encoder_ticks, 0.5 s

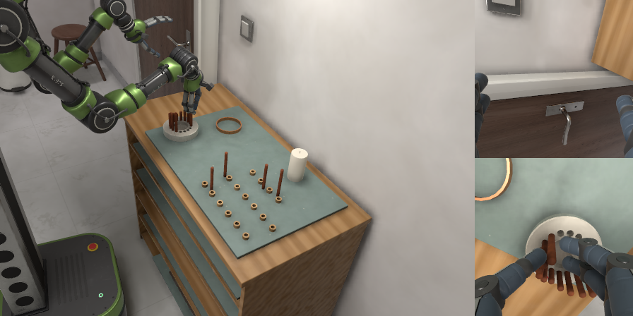R joints -25 26 80 14 -70 159, 617 56 987, -1 -1 -100, -70 -72 2, 14, tips 0 -16 146, 12 14 147, -12 16 147. L joints 12 2 132 0 -106 0, 576 328 1161, 91 19 -38, -37 -8 -93, 126, tips 0 75 145, 12 -74 147, -12 -74 147. Torso joints 731. Base. Camera 229 -1209 1825, 33 70 -63, 92 -37 6
1763,2346,2960,2204,1256,3852,14,0,-16,146,12,14,147,-12,16,147,2187,2072,3551,2051,840,2050,126,0,75,145,12,-74,147,-12,-74,147,731,0,0,2048

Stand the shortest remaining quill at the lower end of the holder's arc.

1889,2259,3118,2277,1161,3754,14,0,-16,146,12,15,147,-12,16,147,2187,2072,3551,2052,840,2050,126,0,75,145,12,-74,147,-12,-74,147,731,0,0,2048
